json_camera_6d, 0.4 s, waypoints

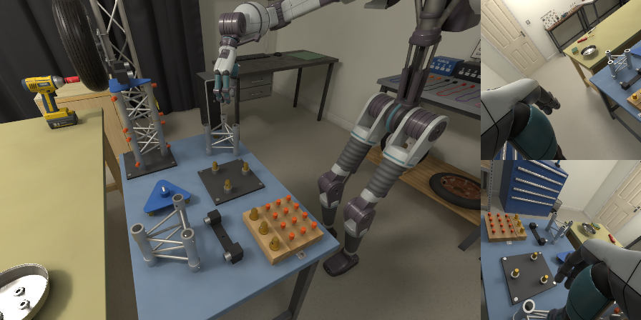R -46 -250 856, 4 80 59, -39 56 -73, 46, tips 22 23 153, 34 90 154, 9 90 154. L 373 39 201, 0 80 60, 93 -22 29, 119, tips 21 13 152, 30 -130 154, 6 -130 154. Base. Camera 1283, -1 -80 -60
{"right": {"position": [-0.046, -0.250, 0.856], "rotation": [0.920, 0.204, -0.334, -0.389, 0.558, -0.733], "gripper": 0.046, "thumb": [0.022, 0.023, 0.153], "index": [0.034, 0.090, 0.154], "middle": [0.009, 0.090, 0.154]}, "left": {"position": [0.373, 0.039, 0.201], "rotation": [-0.359, -0.557, 0.749, 0.933, -0.216, 0.287], "gripper": 0.119, "thumb": [0.021, 0.013, 0.152], "index": [0.030, -0.130, 0.154], "middle": [0.006, -0.130, 0.154]}, "base": [0.000, 0.000, 0.000]}

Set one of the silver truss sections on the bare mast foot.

{"right": {"position": [-0.077, -0.246, 0.974], "rotation": [0.998, 0.032, -0.048, -0.058, 0.599, -0.799], "gripper": 0.044, "thumb": [0.022, 0.025, 0.153], "index": [0.033, 0.090, 0.154], "middle": [0.009, 0.091, 0.154]}, "left": {"position": [0.373, 0.039, 0.201], "rotation": [-0.359, -0.556, 0.750, 0.933, -0.217, 0.286], "gripper": 0.119, "thumb": [0.021, 0.013, 0.152], "index": [0.030, -0.130, 0.154], "middle": [0.006, -0.130, 0.154]}, "base": [0.000, 0.000, 0.000]}
